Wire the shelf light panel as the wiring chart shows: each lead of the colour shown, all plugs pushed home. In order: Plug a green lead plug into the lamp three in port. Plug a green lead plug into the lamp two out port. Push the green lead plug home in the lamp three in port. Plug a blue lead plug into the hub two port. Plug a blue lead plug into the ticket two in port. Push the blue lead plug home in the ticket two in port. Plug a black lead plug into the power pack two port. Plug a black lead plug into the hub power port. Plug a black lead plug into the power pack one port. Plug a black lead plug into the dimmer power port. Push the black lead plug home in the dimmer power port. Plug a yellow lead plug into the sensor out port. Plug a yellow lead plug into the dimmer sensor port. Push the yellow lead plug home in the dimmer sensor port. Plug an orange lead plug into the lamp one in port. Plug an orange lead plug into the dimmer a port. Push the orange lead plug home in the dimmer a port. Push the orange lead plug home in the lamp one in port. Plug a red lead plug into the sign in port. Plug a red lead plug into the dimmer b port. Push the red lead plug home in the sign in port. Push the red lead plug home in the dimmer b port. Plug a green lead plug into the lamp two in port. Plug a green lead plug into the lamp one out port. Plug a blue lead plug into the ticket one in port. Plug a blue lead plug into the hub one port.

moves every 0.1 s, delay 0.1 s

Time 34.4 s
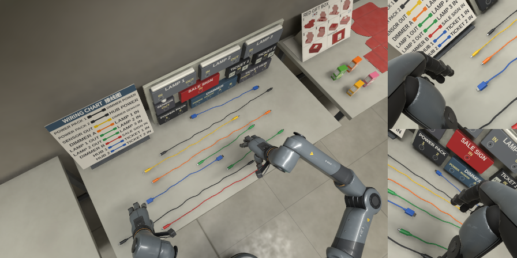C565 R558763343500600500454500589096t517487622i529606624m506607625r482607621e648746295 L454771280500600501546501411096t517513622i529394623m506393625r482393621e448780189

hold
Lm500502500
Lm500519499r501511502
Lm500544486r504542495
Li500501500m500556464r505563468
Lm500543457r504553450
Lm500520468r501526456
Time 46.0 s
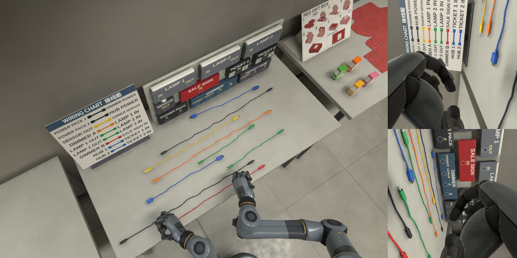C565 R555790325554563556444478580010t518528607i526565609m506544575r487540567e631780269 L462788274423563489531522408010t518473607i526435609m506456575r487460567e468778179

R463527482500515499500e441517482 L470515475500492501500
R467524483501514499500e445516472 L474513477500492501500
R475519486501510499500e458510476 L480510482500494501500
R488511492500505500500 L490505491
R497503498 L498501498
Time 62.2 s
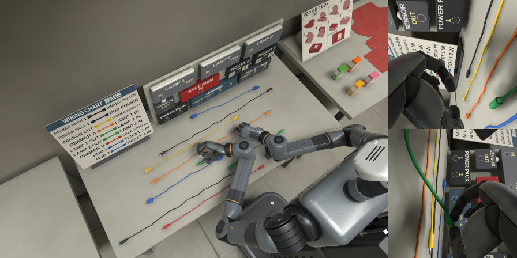C565 R560808397487561578402478502000t517541607i525563609m506545563r486543556e677778372 L505803354434561456568523430010t518473607i526435609m506456575r487460567e534785272

L494524495500509500500e492497479
L494530494500509500500e492496479
L495530495500507500500
L498524497500505500500
L500516499
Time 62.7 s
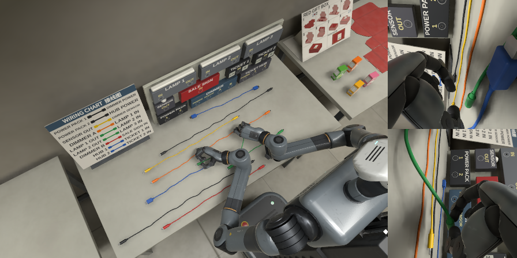C565 R560808397487561578402478502000t517541608i525563609m506545563r486543556e677778372 L502815352430561464559522422010t518473607i526435609m506456575r487460567e531784263

L500508500
R500500500
hold
hold
L501503501
L502505501t501497500i500502500
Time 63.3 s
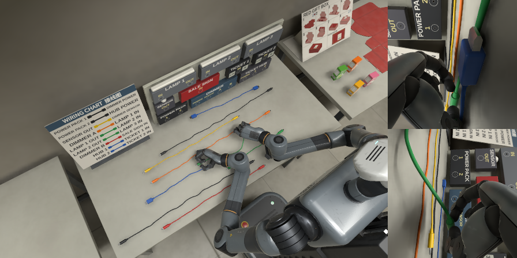C565 R560808398487561578402478502000t517541608i525563609m506545563r486543556e677778372 L502819352429561466557522421010t517473607i526435609m506456575r487460567e532784262

Lt501495500i500505500
hold
Li500505500
Li499505500
hold
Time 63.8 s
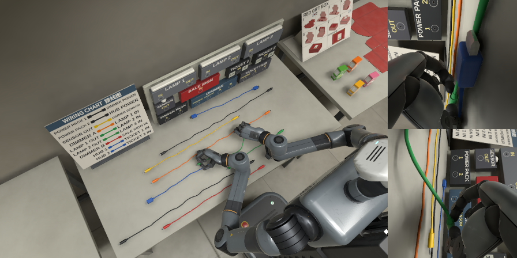C565 R560808397487561578402478502000t517541608i525563609m506545563r486543556e677778372 L503820352429562466557522421005t516469607i525438609m506456575r487460567e532784263

Lt501499500i499505500
Lt501497500i500505500
Li500505500
Lt501496500i500505500
Lt501500500i500502499
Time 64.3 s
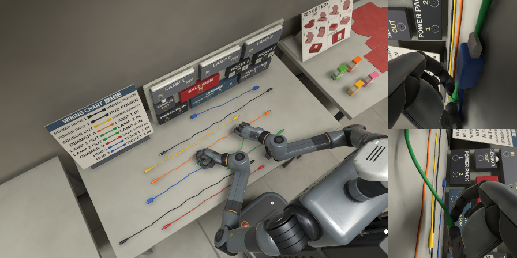C565 R560808398487561578403478502000t517541608i525563609m506545563r486543556e677778372 L503820353429562466557523421001t516467608i525442609m506456575r487460567e532784263

Lt501497499i500504498m500500499r500500499
Lt501495497i499507496m500500497r500500497
Lt501494497
Lm500500497r500500497
Lm500500497r500500497
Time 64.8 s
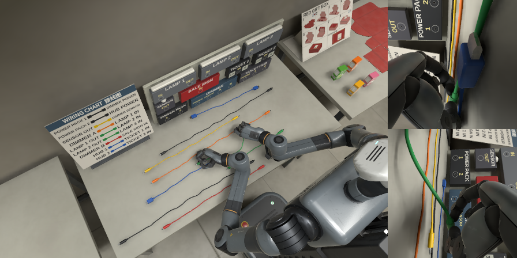C565 R560808398487561578402478502000t517541608i525563609m506545563r486543556e677778372 L503820353429562466557523421000t516465607i525443609m506456572r487460564e532784263

Lm500500497r500500497
Lm500500497r500500497
hold
R500498501 L501502499t502493497i499509496m500500497r500499497
R502489506500499500500 L507493502499504500500t503488495i499513493m500500497
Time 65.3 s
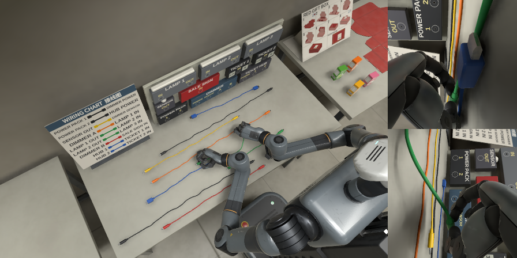C565 R560808398487561578402478502000t517541608i525563609m506545563r486543556e677778372 L503820353429562466557523421000t516465607i525443609m506456568r487460560e532784263

R504478512500497500500 L514481506500508500500t503486493i499515491m500500497
R507470517500496500500 L520468513500512500500t503487494i499514492m500499498r500499499
R510466521500496500500 L523463519500515500500t502491496i499510495m500499498r500499498
R511466524499496500500e516471521 L523462525500516500500t502493497i499508496e489493510
R510468524499495500500 L521464529500517500500r500499499
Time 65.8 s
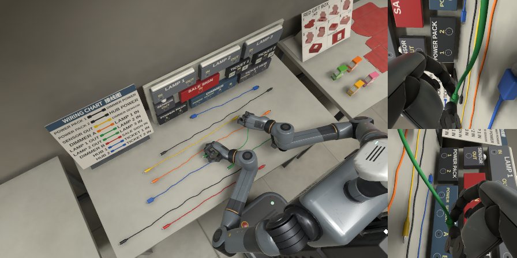C565 R563794406483561577403478496000t517541608i525563609m506545563r486543556e683771378 L512806360424562481540522411000t516465608i525444610m506455564r487458557e530783262

R510469525500495500500 L520467532500518499500
R510470525500495500500 L520469534500518499500t503492496i500508494
R510471525500495500500 L519469536500518500500t503490496i499510494
R511474525500495500500 L518470537500518499500t503489495i499511493e490490524
R511475526500495500500 L517472538501518499500t503487494i499512492e490488525
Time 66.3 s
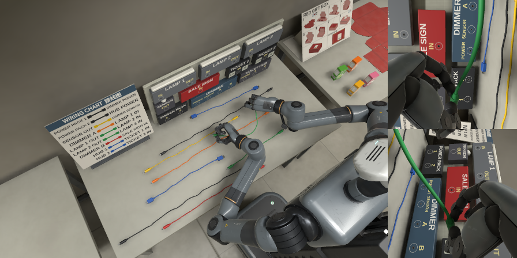C565 R569777420475562575403478486000t517541608i525563609m506545563r486543556e692753387 L523788380422562507508521403000t516466608i525444610m506455563r486457556e525779272

R511476526500495500500 L517473539501518499500t503486493i499514491e492488525
R510476525500495500500 L516474539500518499500t504484492i499515490e493486526
R510477525500495500500 L516474540500518499500e493484526
R510478526500495499500 L516475541500518499500e494483527
R510478526500495499500 L515476541500518500500e494481527
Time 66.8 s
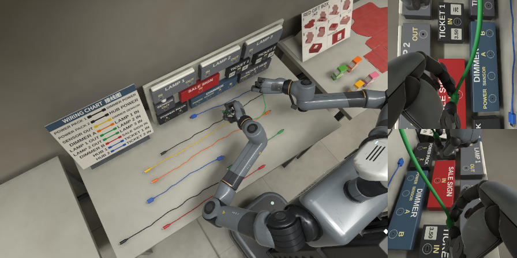C565 R574764434468562572405478477000t517541608i525563609m506545563r486543556e699734390 L533773403430563533475521406000t516465608i525444610m506455563r486457556e520772287

R511478525500495500500 L515476541500518500500
R511478525500495500500 L515476542500518499500
R510478525499495500500 L515476542500518499500
R509479524499495500500 L514476540500518499500
R508483519500496500500 L510481530500514499500
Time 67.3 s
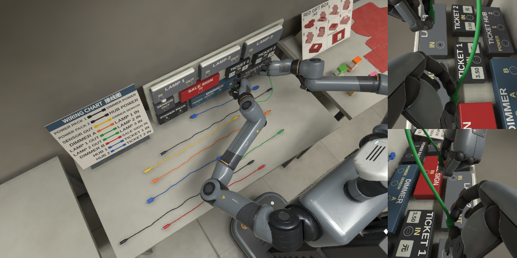C565 R580751448462563568408478468000t517541608i525563609m506545563r486543556e701714390 L542759426444563554445521419000t516465608i525444610m506455563r486457556e518759303

R506488513e497479498 L506487520501509499500
R504490510500499499500e497481498 L505491516501507499500
R505491510500499499500e495482499 L506490515500507499500t503489494i499512492
R505490511500498500500t501507496e496486499 L507490516500508500500t503493496i500508495
R505488513500497499500t501506496i500494497e497494500 L508487520500509500500
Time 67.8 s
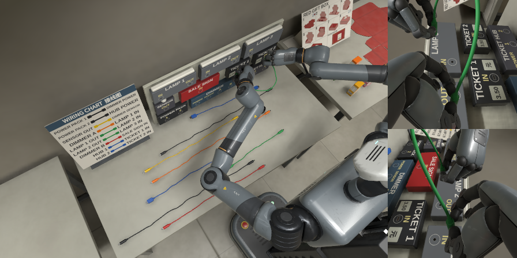C565 R583745455459562567409478464000t517541608i525563609m506545563r486543556e699700389 L547752438455564563432522430000t516465608i525444610m506455563r486457556e518750312

R505485513500497499500t501508495i499492496e498502502 L509485522500510500500
R503490507499498500500t502509494i500491495e500503501 L506489514500507500500t502491496i499509495
Rt501506497i499494497 Lt502489495i499510494
Lt502492497i499507496
hold
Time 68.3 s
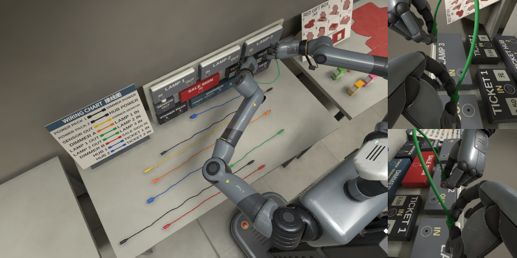C565 R585740460457563565410478461000t517541607i525563609m506545563r486543556e698700389 L550747445463564568424521438000t516466608i525444610m506455563r486457556e519741318

hold
L501500500
hold
L501501500
hold
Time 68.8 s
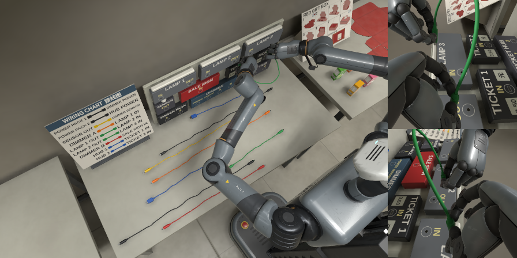C565 R585741459457563565410478461000t516541607i525563609m506545563r486543556e698700389 L550747445463564568424521438000t516465608i525444610m506455563r486457556e519742318

R500500500
hold
hold
L501509507t503490495i499510494
L501518514t503488494i499511493
L499517515i499512493
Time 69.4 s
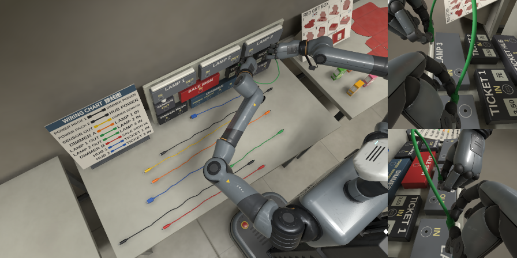C565 R584740459457563565410478461000t516541607i525563609m506545563r486543556e698700389 L551750447463564568424521438000t516465608i525444610m506455563r486457556e520742318

L498510512
L496505509
L496502507i499512492
hold
hold
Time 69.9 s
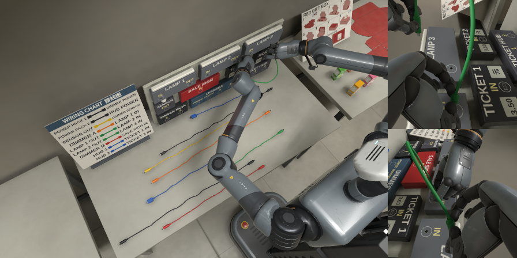C565 R585740459457563565410478461000t516541607i525563609m506545563r486543556e698700389 L549754453463564567425521438000t516465608i525444610m506455563r486457556e525742322

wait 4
L499499500
hold
hold
hold
L498500502
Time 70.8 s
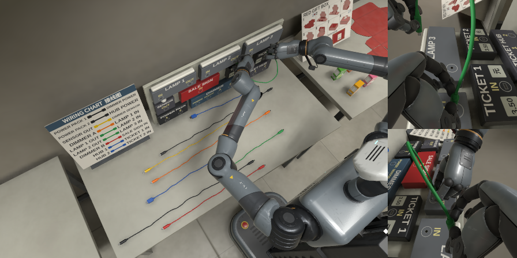C565 R585741460457563565410478461000t516541607i525563609m506545563r486543556e698700389 L549754453463564568425522438000t516465608i525444610m506455563r486457556e525742322

L497501504500499500500
L497501504
L498500503
L499500502
L499500502
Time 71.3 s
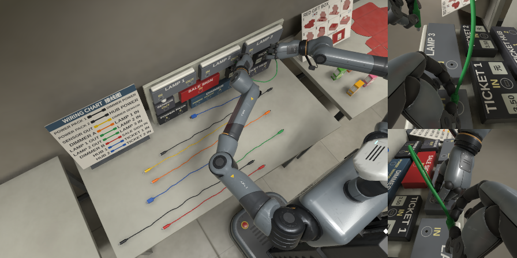C565 R585741460457563565410478461000t516541607i525563609m506545563r486543556e698700389 L547755455462564567425522437000t516465608i525444610m506455563r486457556e525741323

hold
Lt503486493i499513491
L499500501i499513492
Lt503485492i499514490
L499500500t504481490i499517488
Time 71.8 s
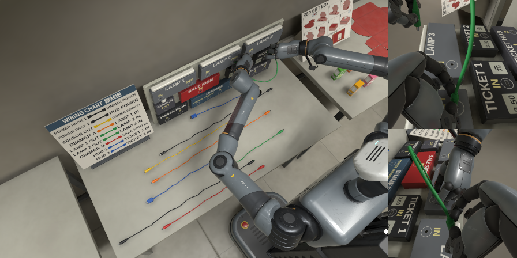C565 R585740459457563565410478461000t516541607i525563609m506545563r486543556e698700389 L547754455462564567425522437000t516466608i525444610m506455563r486457556e526741324

L501500498t504479488i498519486
L503500495t505477487i498521484
L503503495t505481489i498518487m500500499
L502505496t505486492i499515490m500499498r500499499
Lt504488494i499513492m500499499
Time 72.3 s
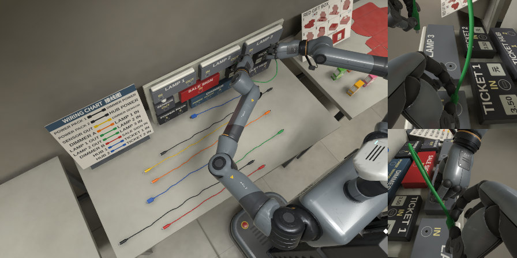C565 R585741460457563565410478461000t516541607i525563609m506545563r486543556e698700389 L548755454462564567425521437000t515465608i525444610m506455563r486457556e525742322

L500501500
Lm500500501r500501500
hold
hold
L500500501
L499501503
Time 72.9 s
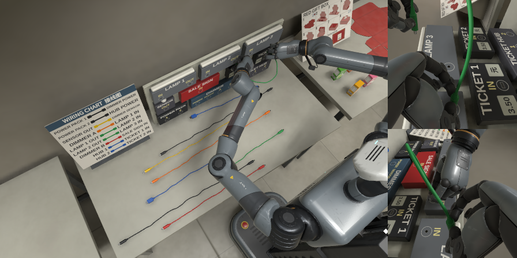C565 R585741460457563565410478461000t516541607i525563609m506545563r486543556e698700389 L548756453462564567425522437000t515465608i525444610m506454563r486457556e525743322

L498501504
L498500503
L498499502
L498499502
L498500502
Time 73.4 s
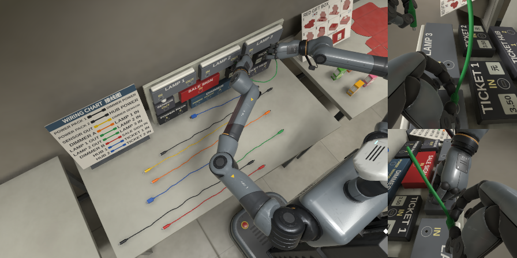C565 R585741460457563565410478461000t516541607i525563609m506545563r486543556e698700389 L547756455462564567425522437000t515465608i525444610m506454563r486457556e526742323

L498500502
hold
Lt504486493i499513491r500500501
L499500501t505484491i499515489
L499500501t506482489i499518487
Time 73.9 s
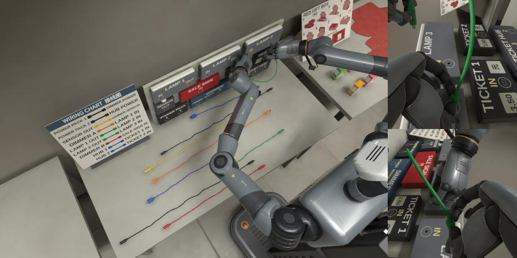C565 R585740459457563565410478461000t516541607i525563609m506545563r486543556e698700389 L547756456462564567425522437000t515465608i525444610m506454563r486457556e526741324

Lt506479488i499519486
Lt506477486i498521483
Rt502506497 Lt506475484i498523481
L499500502t507475484
hold
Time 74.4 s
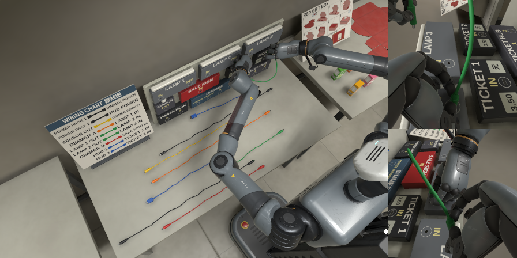C565 R585740459457563565410478461000t517541607i525563609m506545563r486543556e698700389 L547756456462564567425522437000t515465608i525444610m506454563r486457557e526741324

L499500503
hold
L498500503
L498500504
hold
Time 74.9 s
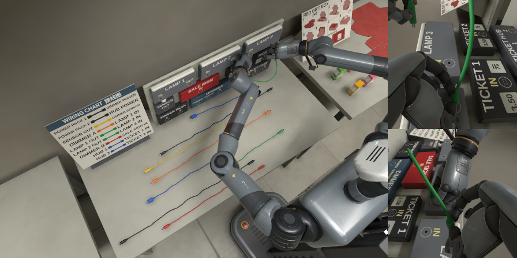C565 R585740459457563565410478461000t517541607i525563609m506545563r486543556e698700389 L547756456462564567425522437000t515465608i525444610m506454563r486457557e527741324

hold
L497500504
hold
L497501504
L497501504
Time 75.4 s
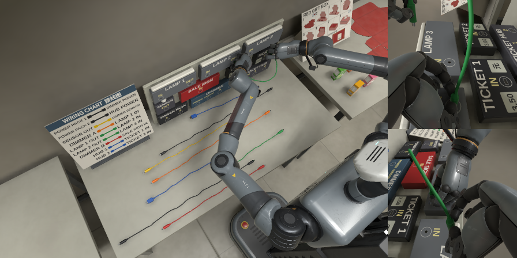C565 R585740459457563565410478461000t517541607i525563609m506545563r486543556e698700389 L546756457462564567425522437000t516465608i525444610m506454563r486457557e527740324

L497500504
hold
hold
hold
hold
L497500504
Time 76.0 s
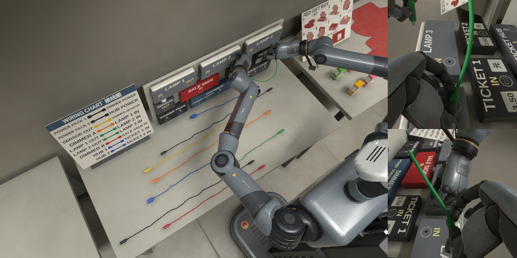C565 R585740459457563565410478461000t517541607i525563609m506545563r486543556e698700389 L546756457462564567425522437000t516465608i525444610m506454563r486457557e527740325

hold
hold
hold
L499500502
L501500500
L502500499
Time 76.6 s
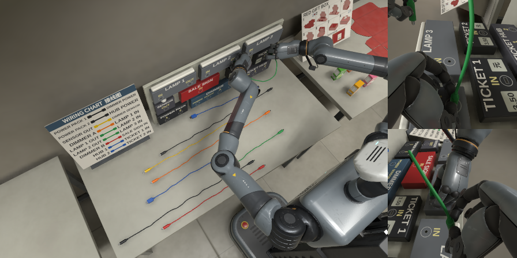C565 R585740459457563565410478461000t517541607i525563609m506545563r486543556e698700389 L546756457462564567425522437000t516465608i525444610m506454563r486457557e527740325

L503500498
Lt506478487i499520485r500500499
Lt506479487
Lt506477485i498521483
Lt507475483i498523481
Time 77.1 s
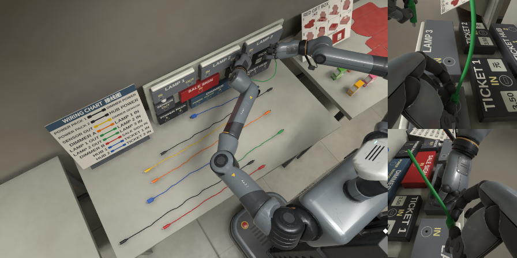C565 R584741460457563565410478461000t517541607i525563609m506545563r486543556e698700389 L546756457462564567425522437000t515465608i525444610m506454563r486457556e527741324

Lr500500501
L501500500
L499500502
L498500503
L497500504
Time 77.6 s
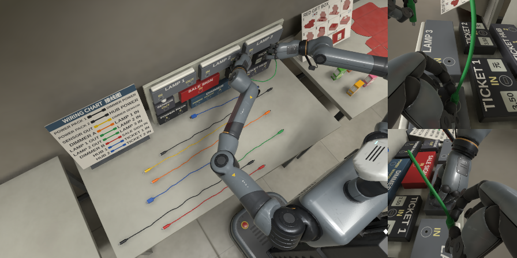C565 R584740459457563565410478461000t517541607i525563609m506545563r486543556e698700389 L546756457462564567425522437000t515465608i525444610m506454563r486457557e527740325

hold
hold
L499500502
L501500501t505480488i498518487
Lt502493497i500507496
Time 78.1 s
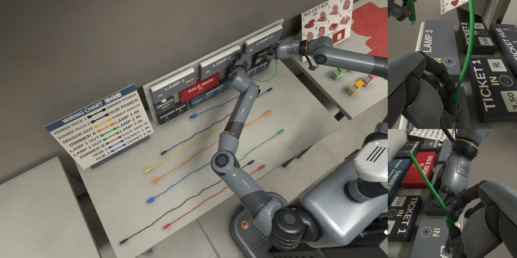C565 R585740459457563565410478461000t517541607i525563609m506545563r486543556e698700389 L546756457462564567425522437000t515465608i525444610m506454563r486457557e527740325

L501500501t500501500i500499500
Lt500502500
Lt500502500i500497500
Lt500503500i500497500
Lt501506500i501493500m500501502r500501502
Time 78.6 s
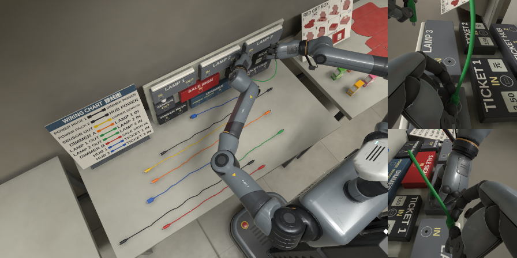C565 R585741459457563565410478461000t517541607i525563609m506545563r486543556e698700389 L546756457462564567425522437002t515467608i525443610m506454563r486457557e527740325

Lt502507500i501493499m500502506r500501505
Lt502505500i501495499m500502507r500502506
Lt501500499i500498499m500501507r500502506
L501498498m500500506r500501505
L503490491i500501500
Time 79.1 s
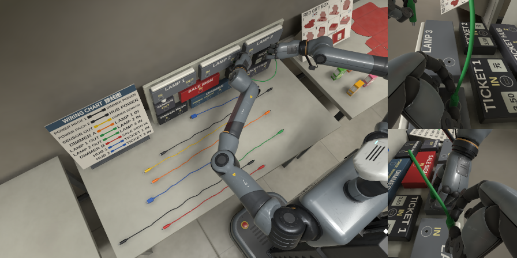C565 R585741460457563565410478461000t517541607i525563609m506545563r486543556e698700389 L546756457462564567425522437011t517473608i526435609m506457570r487459563e527740325

L504481483t500499500m500499503r500500502
L502478478
L501481478m500500501r500500501
L500489487
hold
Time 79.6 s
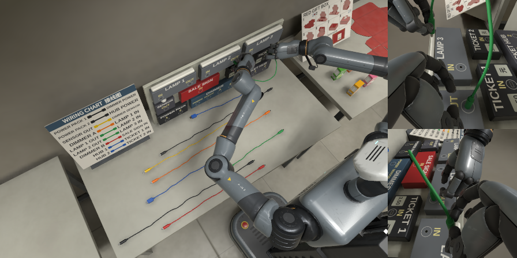C565 R585740459457563565410478461000t517541607i525563609m506545563r486543556e698700389 L548748449462563567425522437009t517472607i525436609m506456575r487460566e521740320

L500500501499500500500
hold
hold
R494505504500499500500 L499491490
R487512508 L498483481
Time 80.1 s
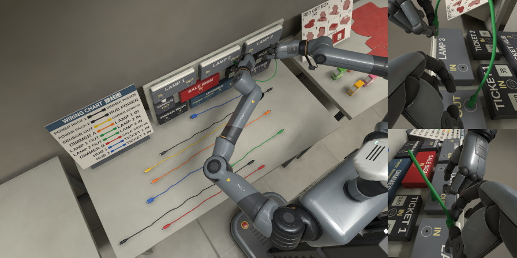C565 R585741460457563565410478461000t517541607i525563609m506545563r486543556e698700389 L548747448462564567425521437008t517471607i525436609m506456575r487460567e520740319

R482516506 L497483481
R481515502 L497486486e489493491
R488508500 L498492492
hold
R501500500
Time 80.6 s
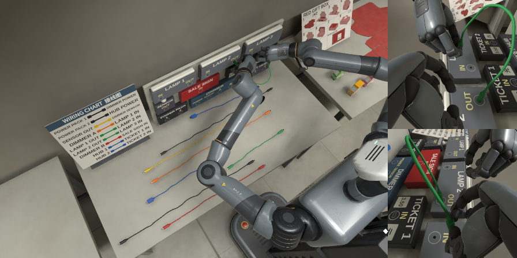C565 R576747462456563564411478460000t517541607i525563609m506545563r486543556e691703394 L547739440462564567425521437008t517471607i525436609m506456575r487460567e515738314

hold
hold
hold
R496508502t502509495i499491495
R493516505t502510494i499490495
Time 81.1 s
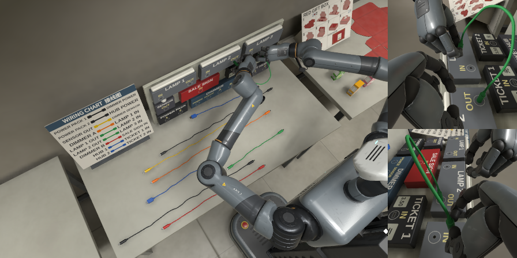C565 R577747462456563564411478460000t517541607i525563609m506545563r486543556e691703394 L547739440462564567425521437008t517471607i525436609m506456575r487460567e515738314

R492518507t502511494
R492515507t503511494
R493509505i499489494
R495504504
R497501505
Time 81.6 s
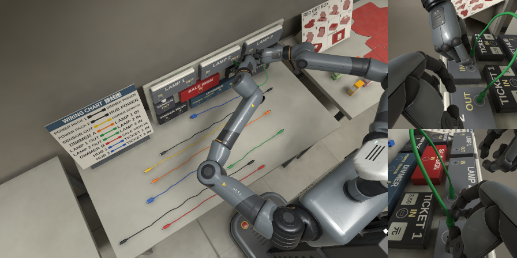C565 R573755465456563564411478460000t517541607i525563609m506545563r486543556e686707398 L547739440462564567425521437008t517471607i525436609m506456575r487460567e515738315

R497501505
R498500503
hold
R500500500
hold
